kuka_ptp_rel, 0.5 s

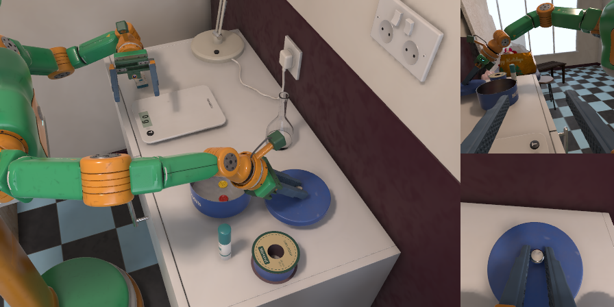R joints -65 141 38 72 -94 22 46, 599 -272 62, 75 0 -66, -1 -100 -2, 19. L joints 30 40 -14 89 -50 88 -70, 343 74 127, -12 -99 -7, -99 12 1, 80. Torso joints 671. Camera 270 -745 771, 24 64 -73, 94 -35 0

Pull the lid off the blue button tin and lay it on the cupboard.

R: PTP_REL {A1 0.14, A2 3.35, A3 -6.54, A4 -1.24, A5 2.44, A6 -5.16, A7 2.47}
R: GRIP(0.0)
L: PTP_REL {A1 0.12, A2 -0.02, A3 -0.03, A4 0.00, A5 -0.01, A6 -0.02, A7 0.12}
